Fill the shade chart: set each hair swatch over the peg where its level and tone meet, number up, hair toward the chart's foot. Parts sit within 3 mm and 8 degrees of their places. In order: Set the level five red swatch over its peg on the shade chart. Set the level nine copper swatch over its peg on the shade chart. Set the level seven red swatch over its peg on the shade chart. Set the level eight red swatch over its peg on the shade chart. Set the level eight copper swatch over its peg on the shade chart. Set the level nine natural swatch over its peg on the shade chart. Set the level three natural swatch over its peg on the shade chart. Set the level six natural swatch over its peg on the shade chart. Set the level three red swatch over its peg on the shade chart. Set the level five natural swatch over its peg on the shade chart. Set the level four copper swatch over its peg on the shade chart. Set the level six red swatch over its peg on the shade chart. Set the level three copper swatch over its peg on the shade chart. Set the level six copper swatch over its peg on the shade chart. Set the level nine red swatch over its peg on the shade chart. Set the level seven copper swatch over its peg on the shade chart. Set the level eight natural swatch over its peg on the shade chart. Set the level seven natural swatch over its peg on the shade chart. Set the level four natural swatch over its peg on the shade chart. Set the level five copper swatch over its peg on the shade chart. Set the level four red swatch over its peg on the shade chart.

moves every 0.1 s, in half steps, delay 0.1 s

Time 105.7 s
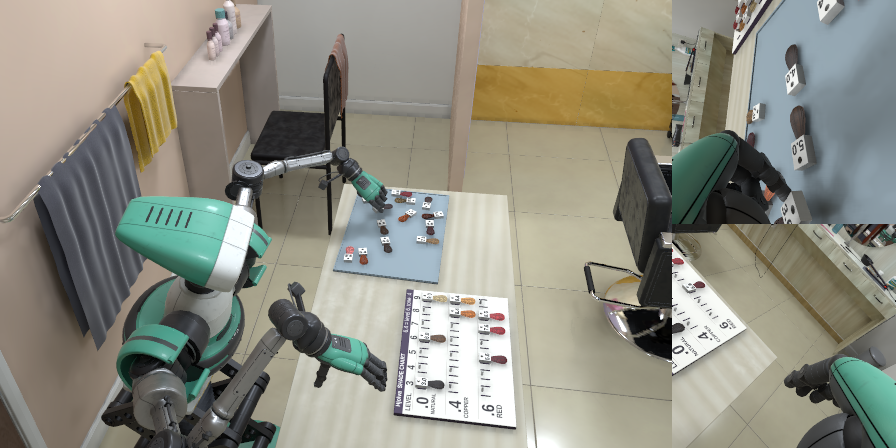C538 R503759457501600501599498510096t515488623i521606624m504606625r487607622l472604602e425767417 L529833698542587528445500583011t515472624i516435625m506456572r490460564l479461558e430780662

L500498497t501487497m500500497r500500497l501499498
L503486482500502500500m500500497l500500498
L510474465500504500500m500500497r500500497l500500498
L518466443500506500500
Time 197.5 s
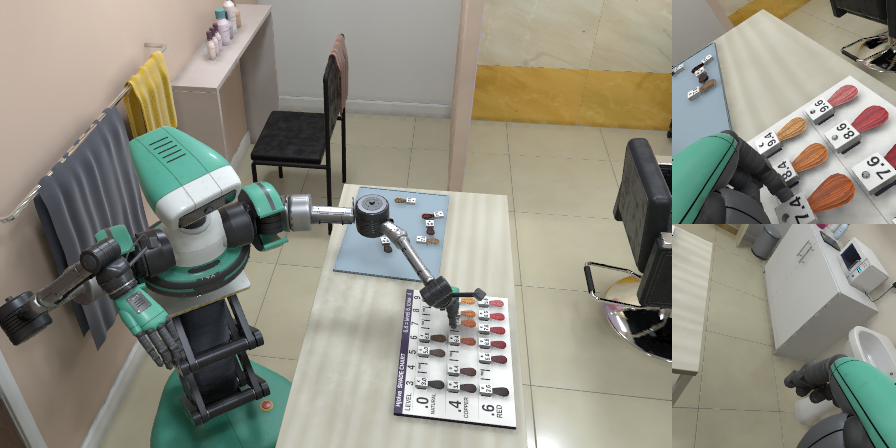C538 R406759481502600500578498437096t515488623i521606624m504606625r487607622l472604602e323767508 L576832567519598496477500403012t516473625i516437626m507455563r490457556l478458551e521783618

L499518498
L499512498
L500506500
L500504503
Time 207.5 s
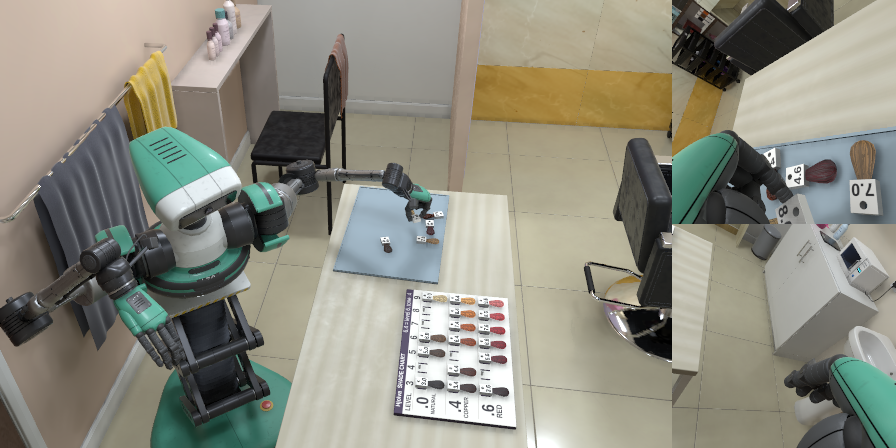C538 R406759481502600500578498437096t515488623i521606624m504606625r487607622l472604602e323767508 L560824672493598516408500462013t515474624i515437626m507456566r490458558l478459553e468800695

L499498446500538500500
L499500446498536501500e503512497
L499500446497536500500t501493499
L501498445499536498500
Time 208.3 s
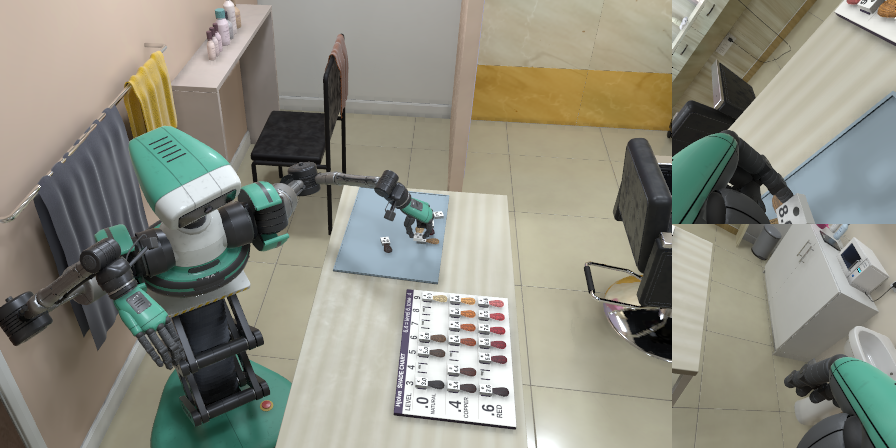C538 R406760481502600500578498437096t515488623i521606624m504606625r487607622l472604602e323767508 L559824648503598518402500517012t516474624i515437626m507456566r490458559l478459553e470801694

L499498446499538498500e516510494
L499500446499538498500
L499500446498536501500
L500500448498536501500
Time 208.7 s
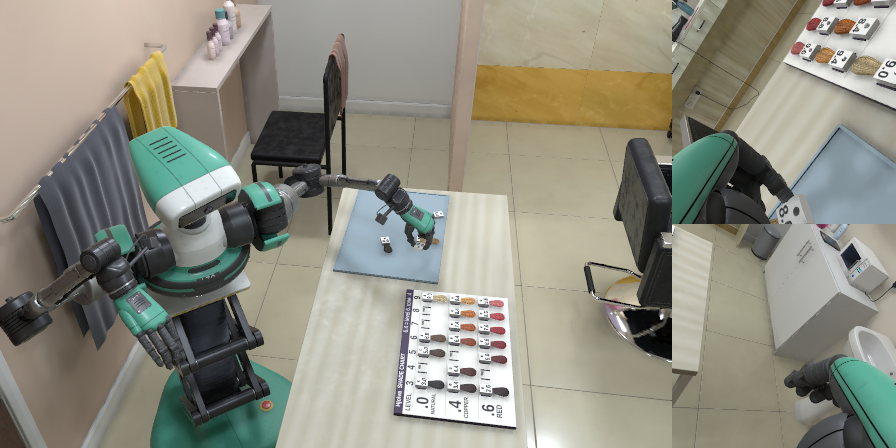C538 R406760481502600500578498437096t515488623i521606624m504606625r487607622l472604602e323767508 L559824636508598516410500544012t516474624i515437626m507456566r490458559l478459553e474802693

L500500448499536498500
L499500449500536500500e525502489
L499498446498538501500e530504486
L499498446498538501500e531502484
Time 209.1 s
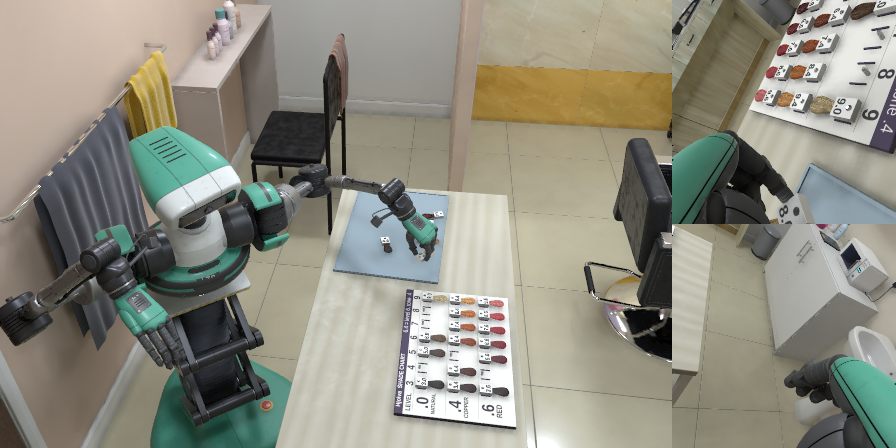C538 R406759481502600500578498437096t515488623i521606624m504606625r487607622l472604602e323767508 L559824624512598513426500567012t516474624i515437626m507456566r490458559l478459553e479801691

L500498448499536498500
L500500448499536498500t500492498i501509497m500500499r500499499
L499500446498536501500t500491498i501510497m500499498l500500499
L499500446498536501500t500489498i501511497r500499498
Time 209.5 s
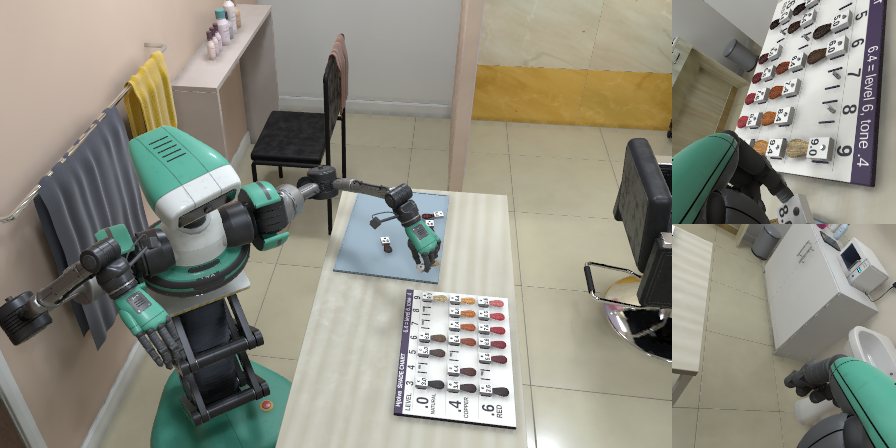C538 R406760481502600500578498437096t515488623i521606624m504606625r487607622l472604602e323767508 L559824612515598509447500585012t516474624i515437626m507456566r490458559l478459553e486801687

L500500448500538500500t501488497i502512496m500499498r500499498l500500498
L500500448499538498500t501487497i502513496e536494475
L500502448499536498500t501486496i502514495e536496472
L500506448500536500500m500500499r500500499
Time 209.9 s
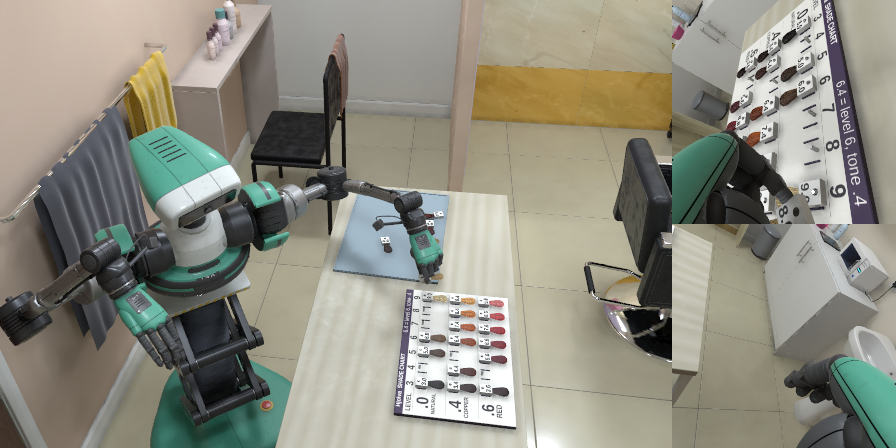C538 R406759481502600500578498437096t515488623i521606624m504606625r487607622l472604602e323767508 L559824600517598505473500596013t516474624i515438626m507455564r490457557l478459551e494798682

L500510450500536500500
L500514453498532501500t501487497
L501516457498528501500
L500516463499524498500
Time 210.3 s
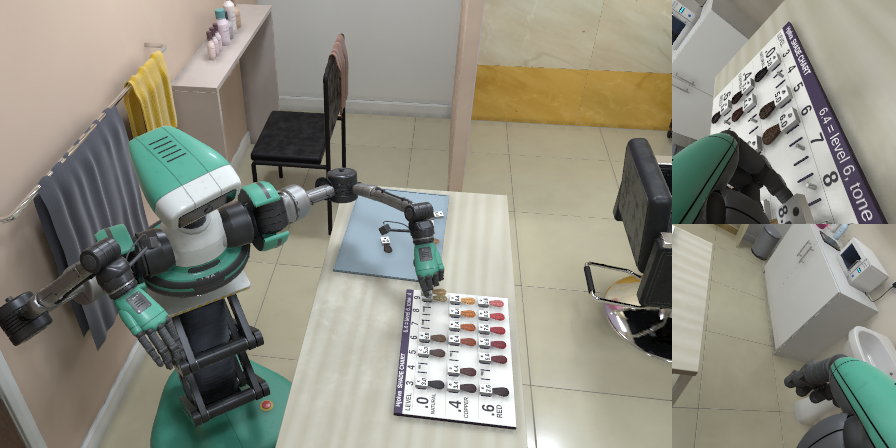C538 R406759481502600500578498437096t515488623i521606624m504606625r487607622l472604602e323767508 L559827589517599500499500600012t516474624i515438626m507455563r490457556l478459551e502795676

L499512474499518498500
L499508483500514500500
L499504490t500490498i501509498
L499502496500502500500t500494499i501506499
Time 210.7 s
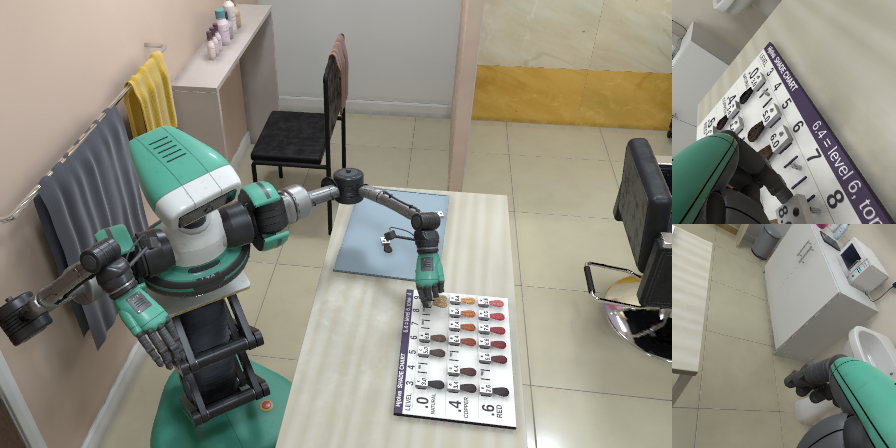C538 R406759481502600500578498437096t515488623i521606624m504606625r487607622l472604602e323767508 L559829582517598498515500599013t516474624i515438625m507455563r490457556l478459551e506793671

Lt500493499m500500502r500500501l501500501
Li501507498r500501502l501500502
Lm500501502
hold
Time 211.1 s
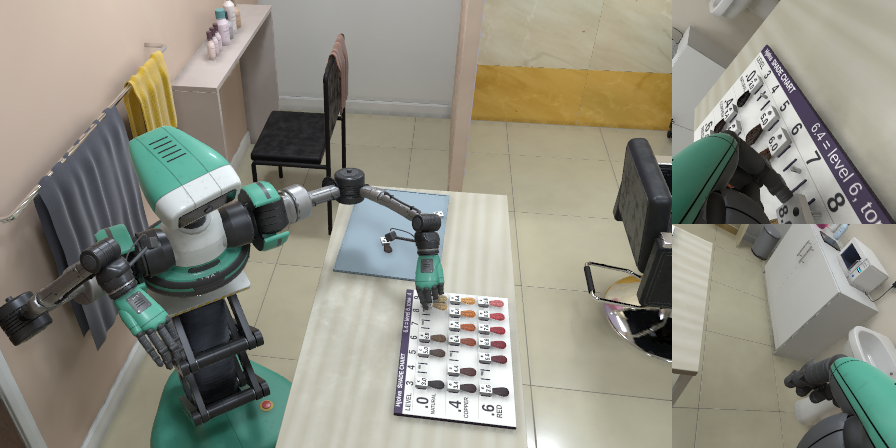C538 R406759481502600500578498437096t515488623i521606624m504606625r487607622l472604602e323767508 L559830582517598497516500599013t515474625i515437626m507455564r490457557l478459552e506793671

L500500500499500498500
L500502500498494494500
L497504500499488490500
L497506500499490493500
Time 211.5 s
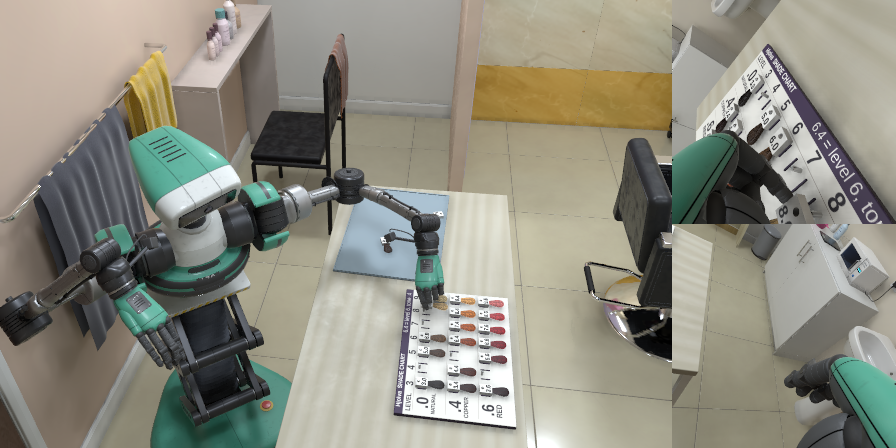C538 R406760481502600500578498437096t515488623i521606624m504606625r487607622l472604602e323767508 L559830582519598497514500599013t515474625i515437626m507456565r490458558l479459553e505793672

L498508501
L500510500
L500512500
L500516500
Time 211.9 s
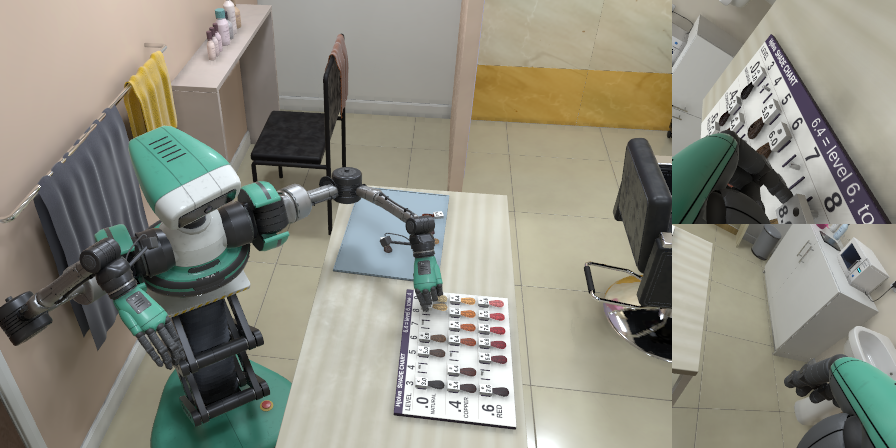C538 R406759481502600500578498437096t515488623i521606624m504606625r487607622l472604602e323767508 L559832582522597497509500600013t515474625i515437626m507456565r490458558l479459553e504794673

L500518500e497506503
L499514498e498506501
Le498502501
L501500502
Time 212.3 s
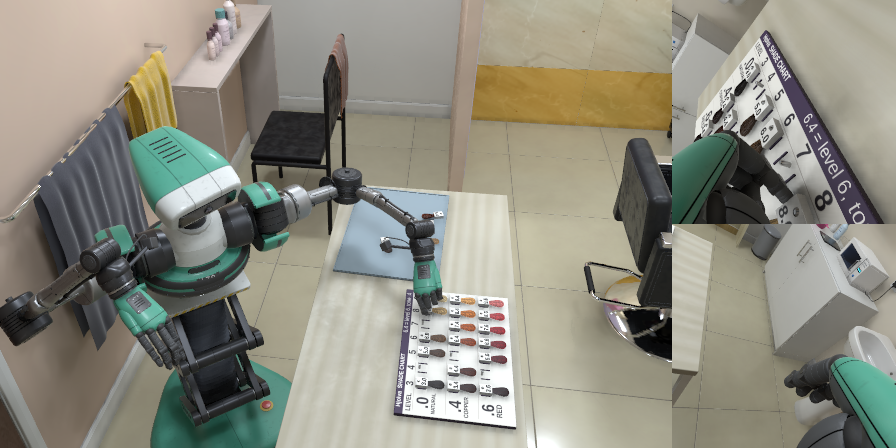C538 R406760481502600500578498437096t515488623i521606624m504606625r487607622l472604602e323767508 L559835582522597498509500600013t515474625i515437626m507456565r490458558l479459553e504795673

L501500504
L500500506
hold
hold
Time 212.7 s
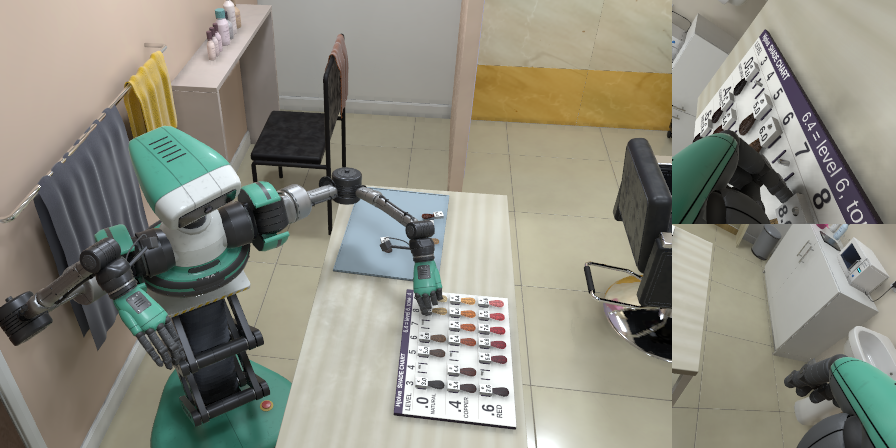C538 R406760481502600500578498437096t515488623i521606624m504606625r487607622l472604602e323767508 L559836582522597497510501600012t515474625i515437626m507456565r490458558l479459553e504795674

hold
L500500500t501496499i501506499m500500501
Lt500499500i500502500
L499500498t500501500i500499500m500500499
Lt500501500m500500499
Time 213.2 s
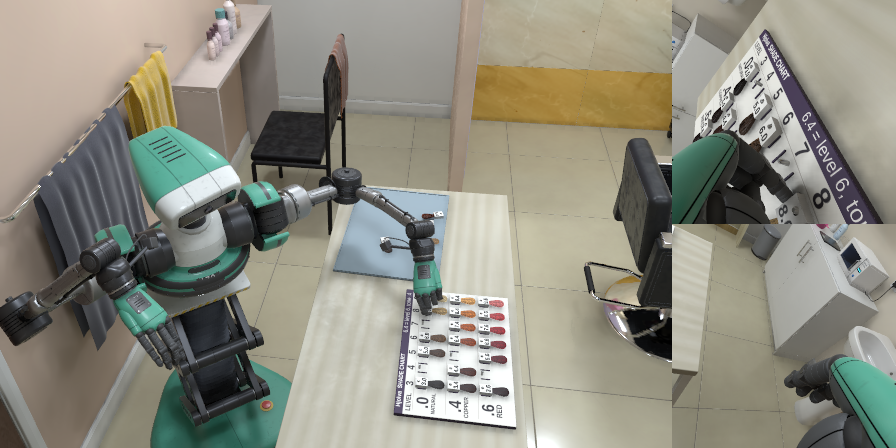C538 R406759481502600500578498437096t515488623i521606624m504606625r487607622l472604602e323767508 L559836582522597497510500600013t516474625i515436626m507456566r490458558l479459553e504795674

Lt500502500i500498500
Lt500502500i500497500
L500500500t500505500i500492500m500500502r500500501l500500501
L500498500t500510500i500485499m500499504r500502503l500500502
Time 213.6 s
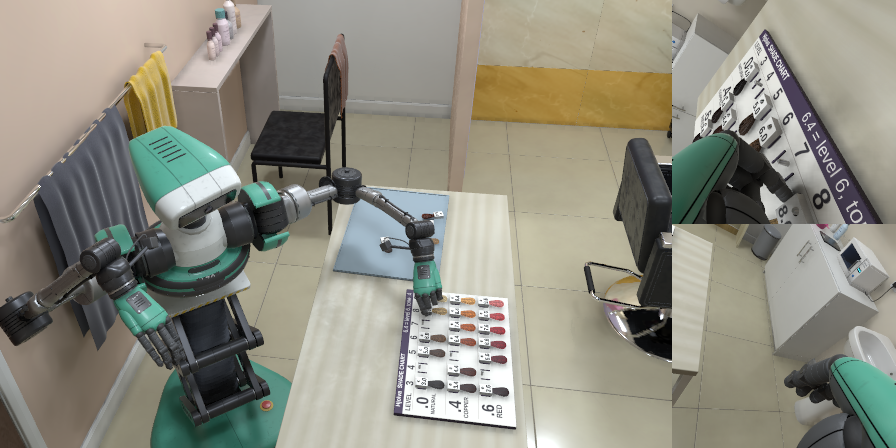C538 R406759481502600500578498437096t515488623i521606624m504606625r487607622l472604602e323767508 L559836582522597497509500600016t515476625i515435626m507456565r490458558l479459553e504795674

L500482500t500508500i500484499m500500504r500503504l500502505
L500466503t500504500i500491499m499500506r500502504
L500464518i500499500m499501505
L502468540i500504500m500500505r500500502l500500502
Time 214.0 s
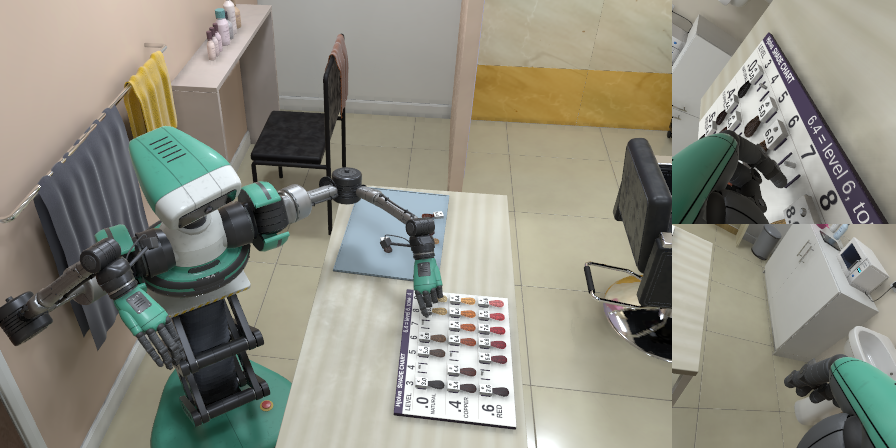C538 R406760481502600500578498437096t515488623i521606624m504606625r487607622l472604602e323767508 L559832582522597497510500600032t515484625i515419625m507456569r490461562l478460557e504794674

L503468563r500500502e476522521
L503468581501502502500
L503480594r500499501l501500501
L504492601500504503500r500499501
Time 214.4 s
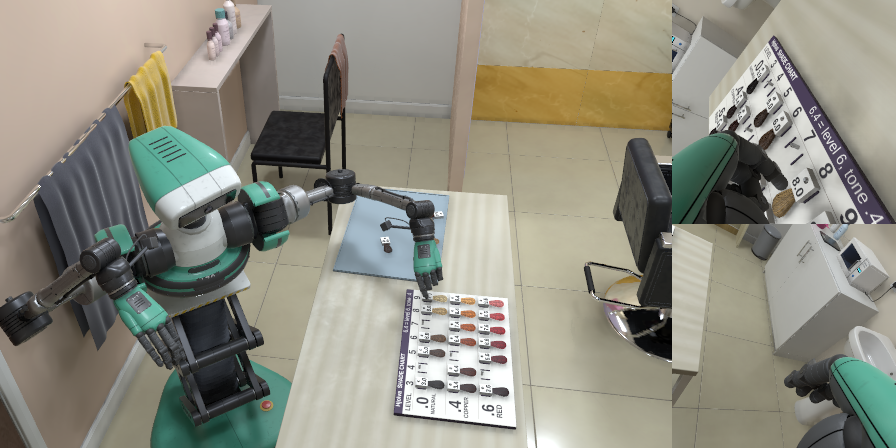C538 R406759481502600500578498437096t515488623i521606624m504606625r487607622l472604602e323767508 L559825595522598497510501600030t515484625i515423625m507456574r490461565l478460559e499798678

L505498605r500499501
L504500607503502503500e464516522
L504500607503502503500e472514516
L505500605503502503500e476512512
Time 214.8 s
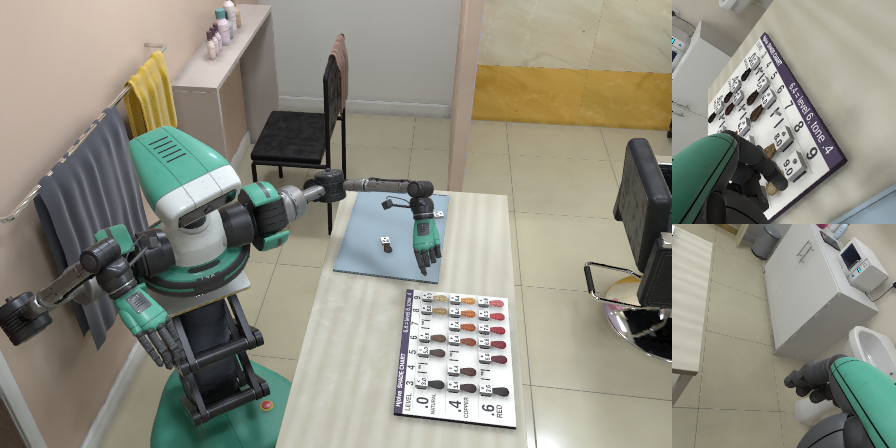C538 R406760481502600500578498437096t515488623i521606624m504606625r487607622l472604602e323767508 L560824617521598497512501599030t515484625i515423625m507456574r490460566l479460559e490802684

L505500605503502503500
L504500607
L504506601500504503500
L503512594
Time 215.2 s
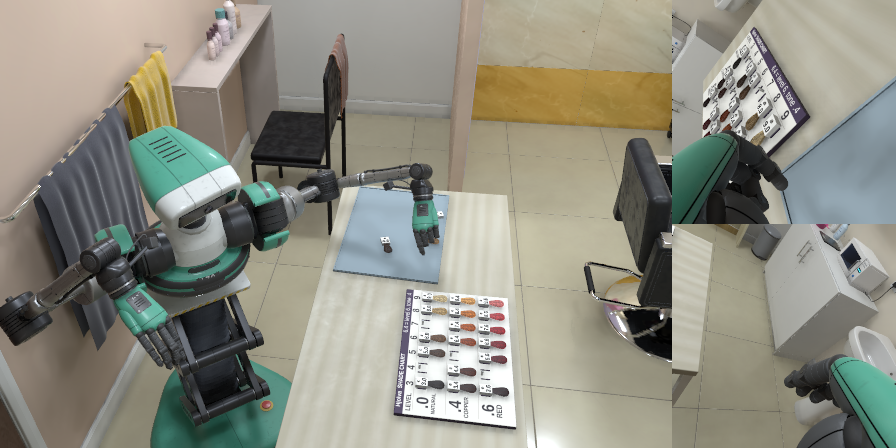C538 R406759481502600500578498437096t515488623i521606624m504606625r487607622l472604602e323767508 L561824640519598497513501599030t515484625i515423625m507456574r490460566l479460560e485804687

L504520580503502503500
L502526564
L502524546
L501520533e499508498
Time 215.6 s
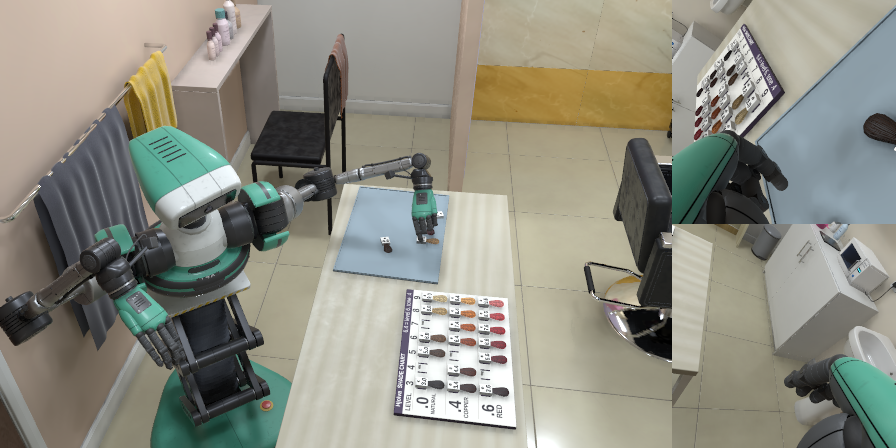C538 R406759481502600500578498437096t515488623i521606624m504606625r487607622l472604602e323767508 L562828658517598496515501599030t515484625i515423625m507456574r490460566l479460560e483803689

L501512517
L501504507
L500500503
hold
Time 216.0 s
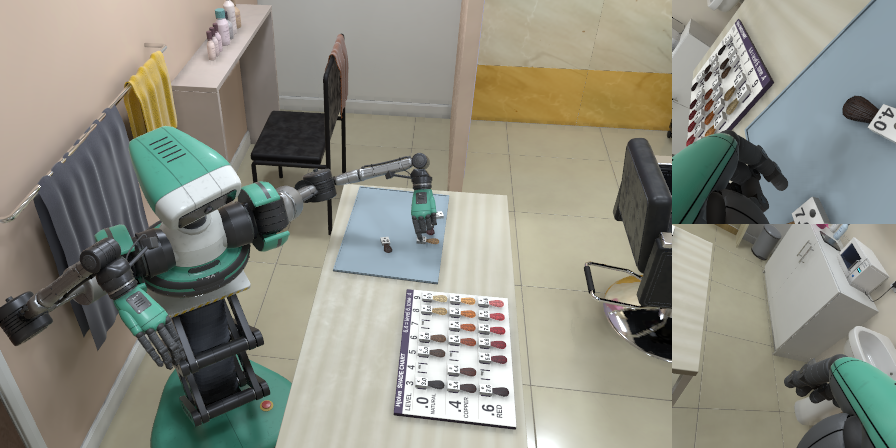C538 R406759481502600500578498437096t515488623i521606624m504606625r487607622l472604602e323767508 L563831662517598497515500599030t515484625i515423625m507456574r490460566l479460560e482804689

hold
L500516500t500495499i500504500
L503530500500498500500
L503528500t500495500i500504500
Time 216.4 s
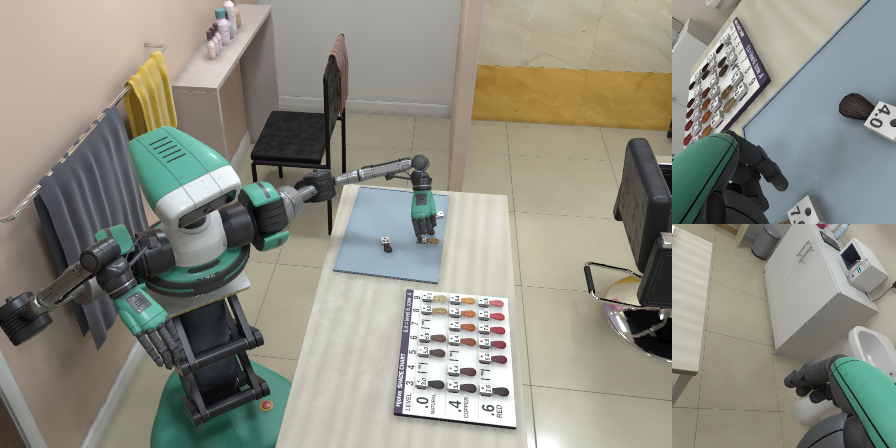C538 R406759481502600500578498437096t515488623i521606624m504606625r487607622l472604602e323767508 L562834662517599497515500599027t515482624i515425625m507456574r490460566l479460560e482804689

L500520500t500496500i500504500
L498510501i500504500
Lt500496500i500504500
L500500500t500496500i500504500
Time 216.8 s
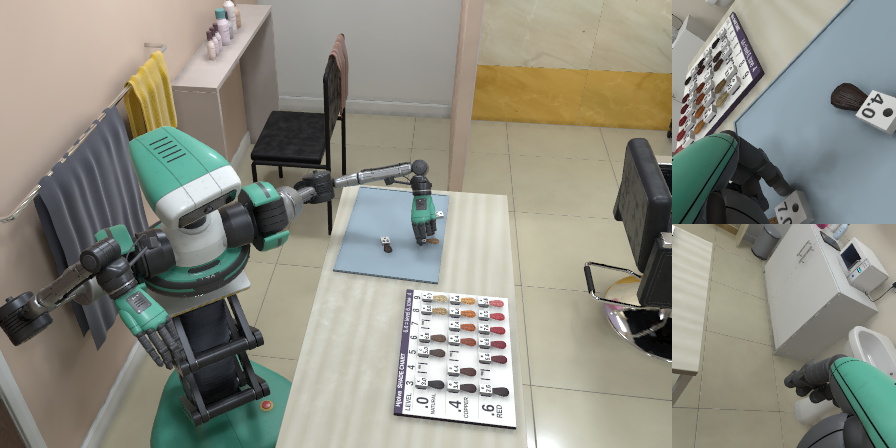C538 R406759481502600500578498437096t515488623i521606624m504606625r487607622l472604602e323767508 L563838663517598497514500599020t515477624i515429625m507456574r490460566l479460560e481806689

Li500504500
Lt500496500i500504500
Lt500496500i500504500
Lt500496500i500504500
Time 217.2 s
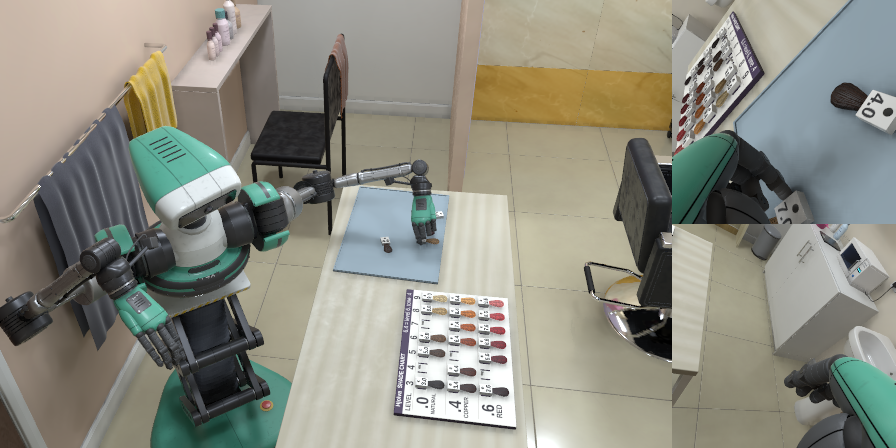C538 R406759481502600500578498437096t515488623i521606624m504606625r487607622l472604602e323767508 L563838663517598497514500599013t515473624i515433625m507456574r490460566l479460560e481806689

L500496500t500498499i500502499
L500482500t500494498i501507498m500500498r500500499l500500499
L500466497t501489497i502511497m500500497r500500497l500500497
L499460483t501488497i502511497
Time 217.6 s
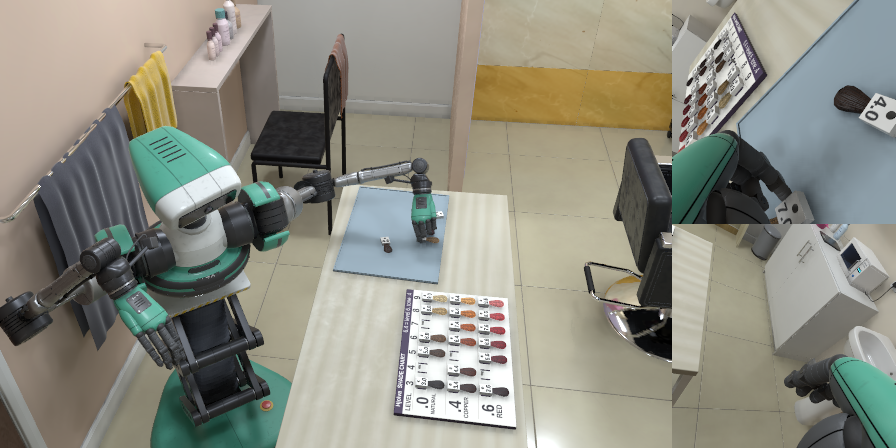C538 R406759481502600500578498437096t515488623i521606624m504606625r487607622l472604602e323767508 L563835663517598497514500599012t515472624i515435625m507456573r490460565l479460559e482805689

L498464463i501511497m500500497r500500497
L497462440t501488497i501511497m500500497r500500497l501499498
L496462420m500500497l501499498
L494474406m500500497r500500497l501499498
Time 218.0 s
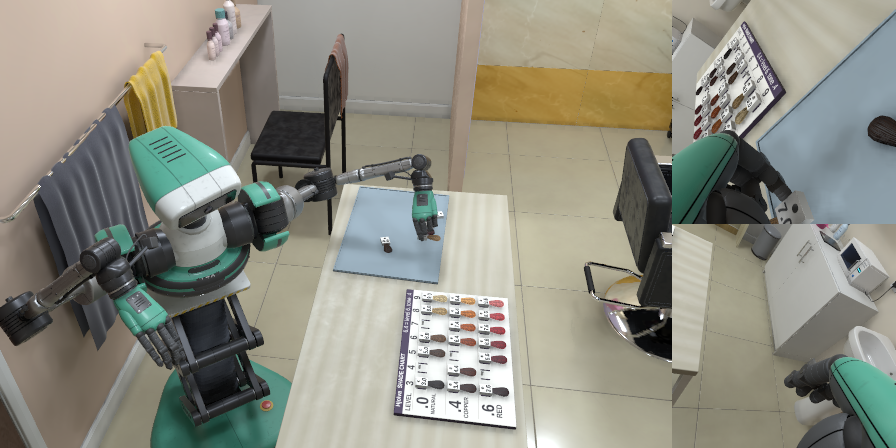C538 R406759481502600500578498437096t515488623i521606624m504606625r487607622l472604602e323767508 L562827653517598497514500599011t516471624i515435625m507456569r490460561l479460556e483803688

L495490397m500500497r500500497l500500498e521502488
L495498395e522502486
L495498395m500500497r500499497l500500498e528496484
L494500393e530492483
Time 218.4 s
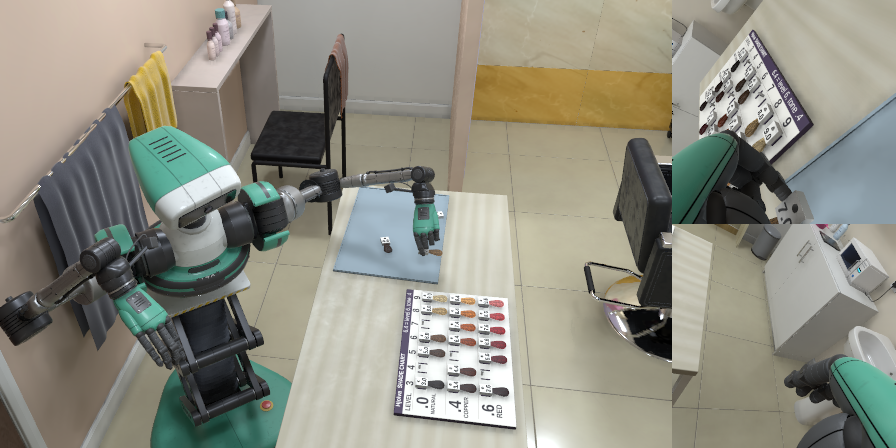C538 R406760481502600500578498437096t515488623i521606624m504606625r487607622l472604602e323767508 L561824630517599498514500599011t516471624i515435625m507456566r490460559l479460553e487803686

L494500393499502498500m500500497l500499498e534488479
L493500396e538482476
L495500395m500499498r499499499e539484472
L494500393498500501500
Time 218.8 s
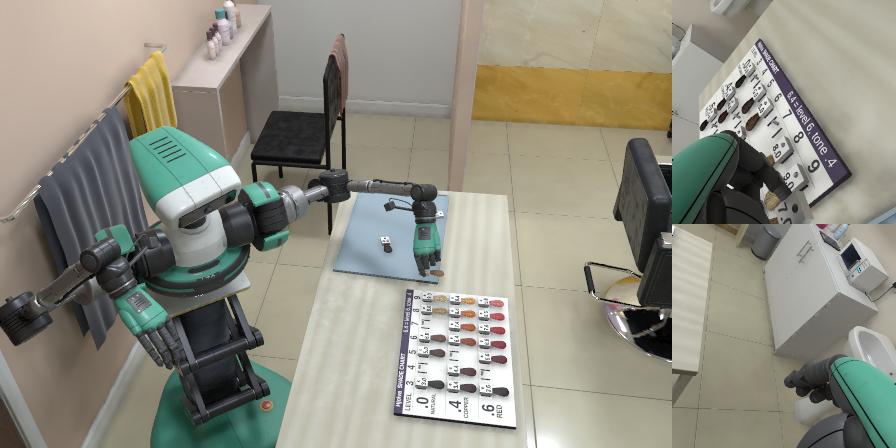C538 R406759481502600500578498437096t515488623i521606624m504606625r487607622l472604602e323767508 L559824607517598498515499599011t516471624i515435625m507456563r491459557l478459551e494800682

L495500395
L496504399r500498500
L497510406499502498500
L497516419
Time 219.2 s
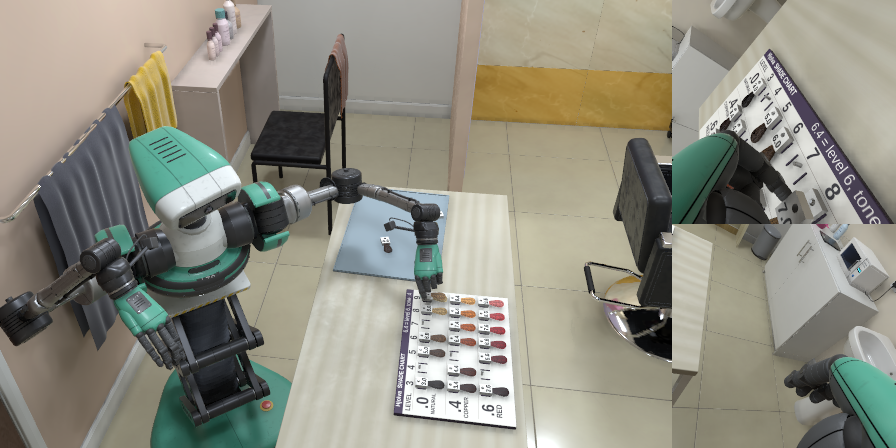C538 R406760481502600500578498437096t515488623i521606624m504606625r487607622l472604602e323767508 L558825584516599498516500599011t516471624i515435625m507455562r490457556l478458551e504794673

L496522433
L499520452
L500514469
L499508483
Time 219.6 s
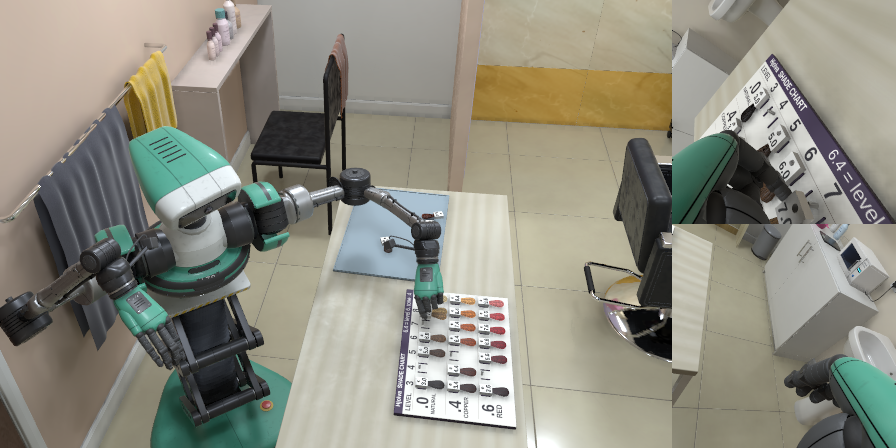C538 R406760481502600500578498437096t515488623i521606624m504606625r487607622l472604602e323767508 L557829571517599498516500599011t516471624i515435625m507455562r490457556l478459551e510790665

L499504493
hold
L500500500
hold
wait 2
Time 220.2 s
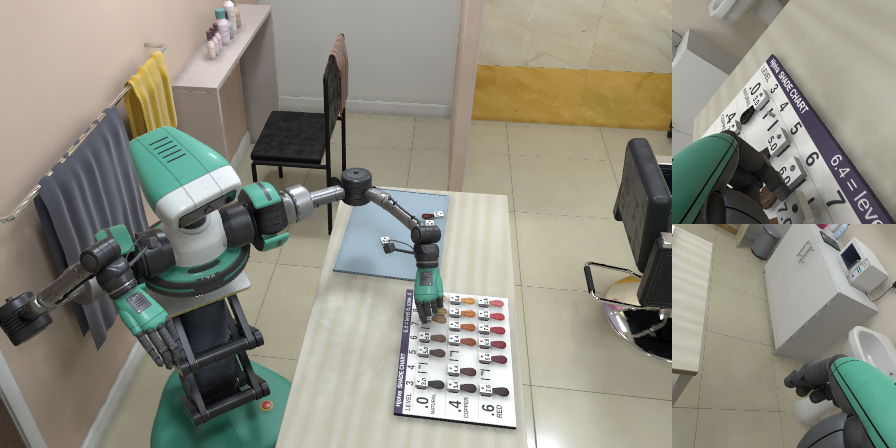C538 R406759481502600500578498437096t515488623i521606624m504606625r487607622l472604602e323767508 L557830569517598497516500599011t516471624i515435625m507455562r490457556l478459551e511789664

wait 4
L498502501499498493500
L497504503497496487500
L497508503497496490500
L500510503
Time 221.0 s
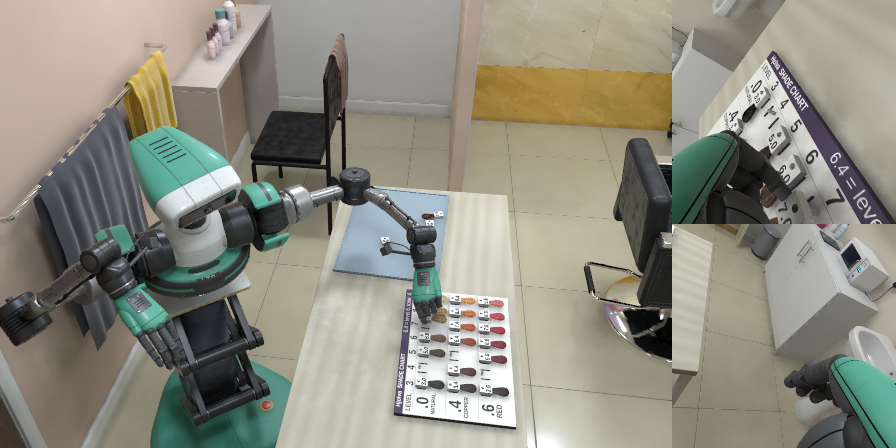C538 R406760481502600500578498437096t515488623i521606624m504606625r487607622l472604602e323767508 L557831569523597496514501599011t516471624i515435625m507455562r490457556l478459551e510790666

L500510500
L500512500
L500516500
L500518500
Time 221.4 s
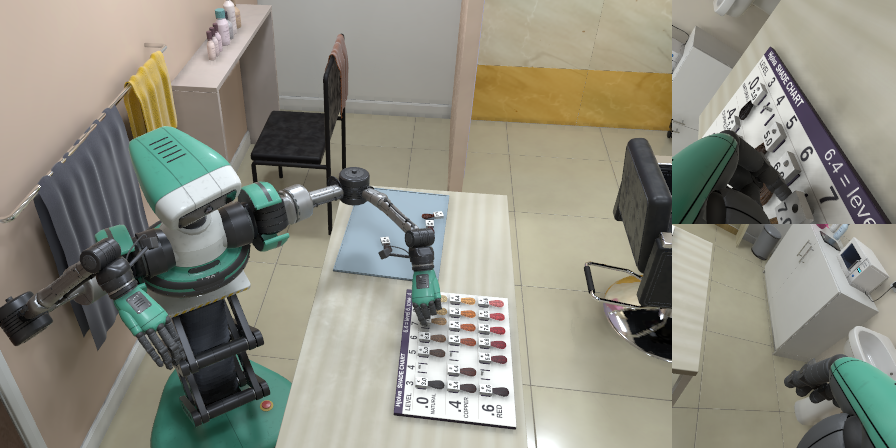C538 R406760481502600500578498437096t515488623i521606624m504606625r487607622l472604602e323767508 L557833569523597496514501599011t516471624i515435625m507455562r490457556l478459551e509790667

L499512498
L499506498
L500502503
L500500506
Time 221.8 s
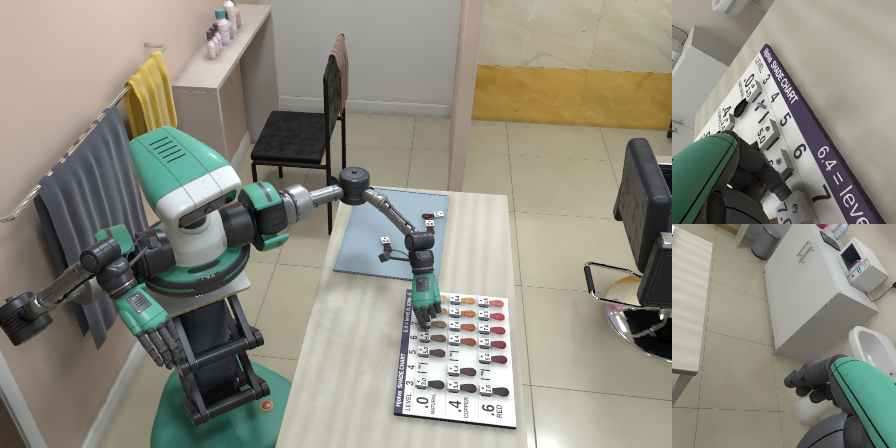C538 R406759481502600500578498437096t515488623i521606624m504606625r487607622l472604602e323767508 L557836569524597496514501599011t515471624i515435625m507455562r490457556l478459551e509790667

hold
L500500503
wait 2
L500500500t500494499i501506499
Lt500501500i500501500
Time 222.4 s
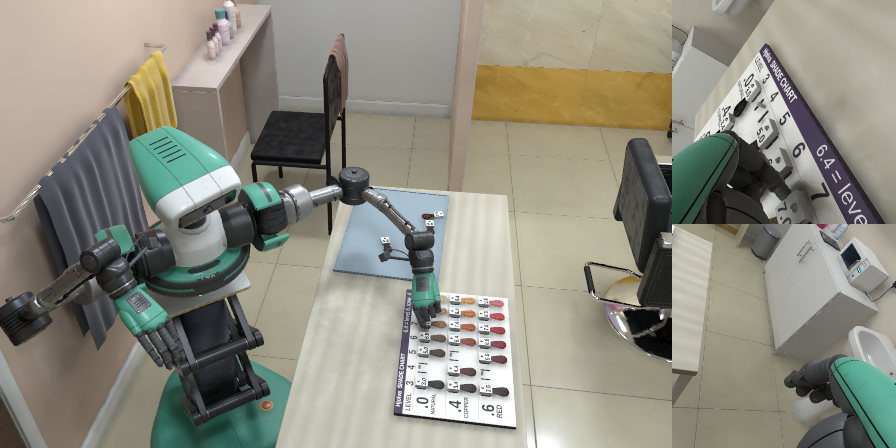C538 R406760481502600500578498437096t515488623i521606624m504606625r487607622l472604602e323767508 L557836570524597496514501599011t515471624i515435625m507455562r490457556l478459551e509790667

L500500500i500499500
Lt500502500i500499500
Lt500502500i500498500
Lt500503500i500497500
Lt500510500i500491500m500501504r500502503l500501501
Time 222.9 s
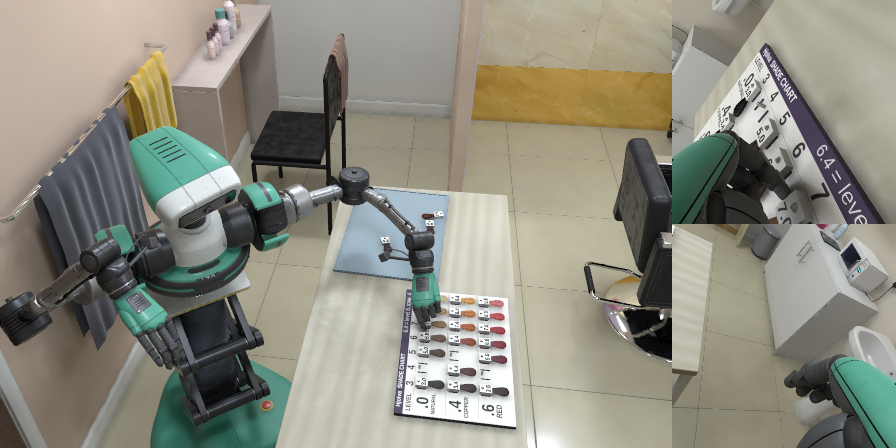C538 R406759481502600500578498437096t515488623i521606624m504606625r487607622l472604602e323767508 L557836570524597496514501599014t515473624i515433625m507455562r490457556l478459551e509790667

L500498500t500513500i500488500m500502507r500501503l500502505
L500482500t500514500i500488499m499501508r500502506
L500464503500502500500t500507500i500496500m499501507l500501503e500504497
L494462518500508500500t500502500i500501500m500500505l501500502e492512509
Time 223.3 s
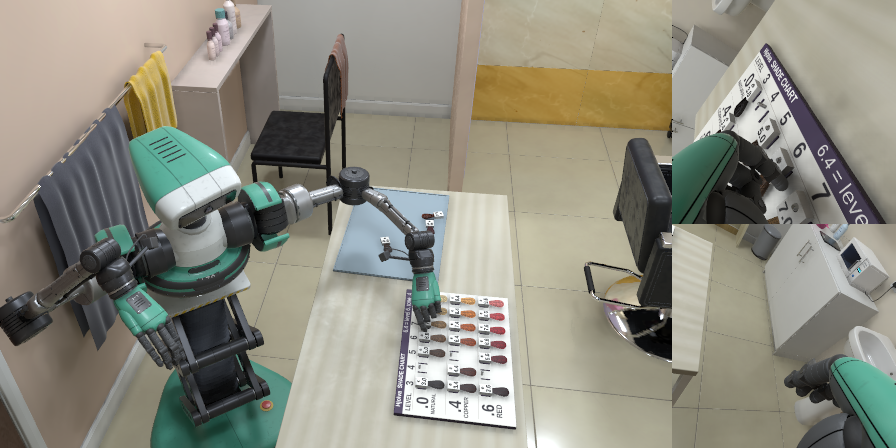C538 R406760481502600500578498437096t515488623i521606624m504606625r487607622l472604602e323767508 L557834570524597496514501599030t515483624i515421625m507457569r490458560l478460555e509790667

L490468537500516500500t500498500r500500502l501500502
L485470560501524502500i500502500r500500502
L482470578501530502500t500498500m500500501r500500502l500500502
L480478588500534503500r500500502l500500502
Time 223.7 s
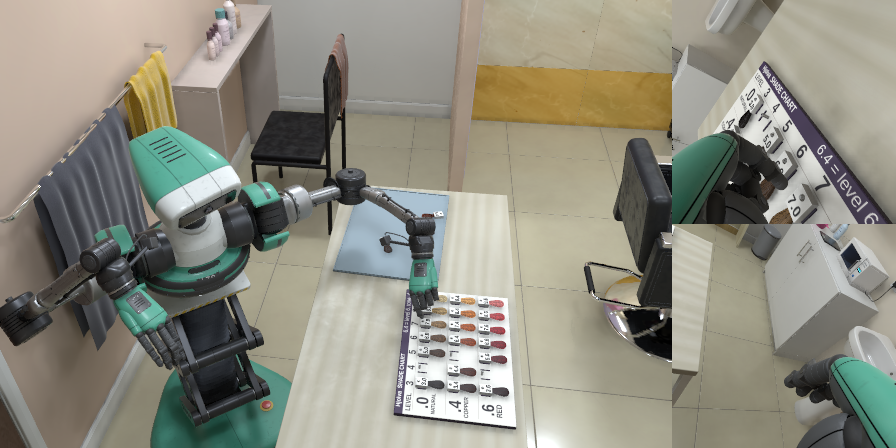C538 R406759481502600500578498437096t515488623i521606624m504606625r487607622l472604602e323767508 L555827577523597493525501597031t515485624i515422625m507457573r490459564l479461557e506793671

L477490590501536504500e468524530
L476496593503536503500r500501501e468524527
L476498593503538503500e470524523
L478500592503538503500
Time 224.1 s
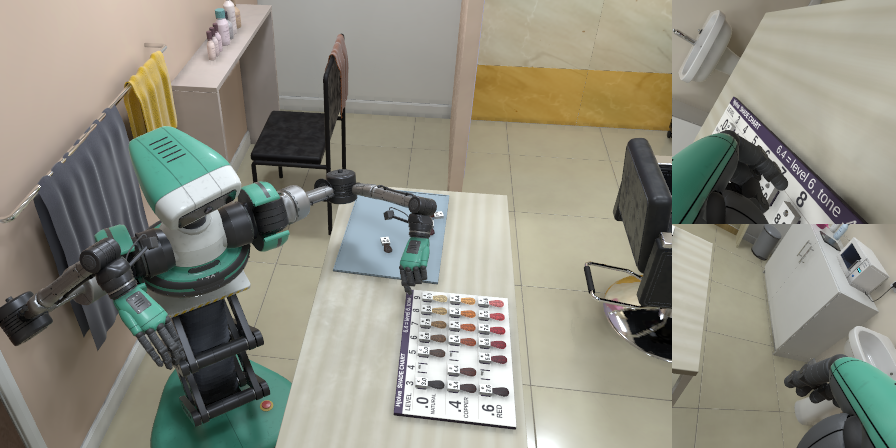C538 R406760481502600500578498437096t515488623i521606624m504606625r487607622l472604602e323767508 L550824597519597488549501587030t515484624i515422625m507457574r490459566l479461559e499798678

L479500593503538503500
L478500595503536503500
L476500593504536502500e472490523
L476500593504538502500e473466528
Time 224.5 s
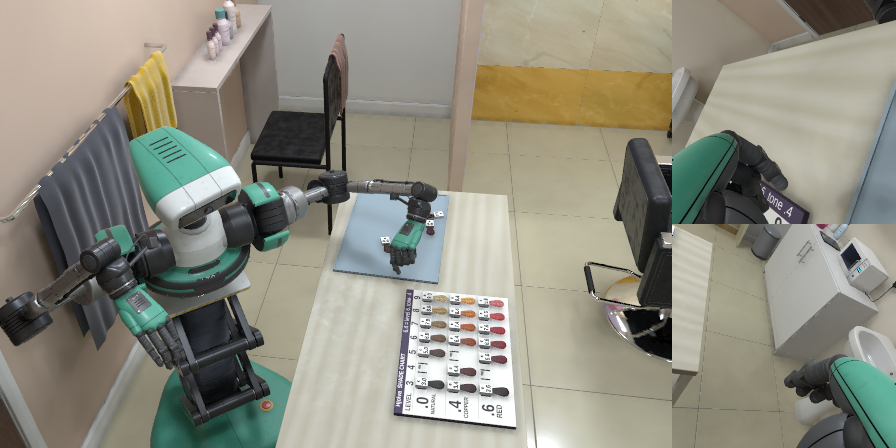C538 R406759481502600500578498437096t515488623i521606624m504606625r487607622l472604602e323767508 L545824617515598484571501571030t515484624i515422625m507457574r490460566l479461559e493801682

Re495496504 L476500593503538503500e473450528
L476500593503538503500e474444525
L478500592504536502500e476440521
L480504588504534502500e473438518
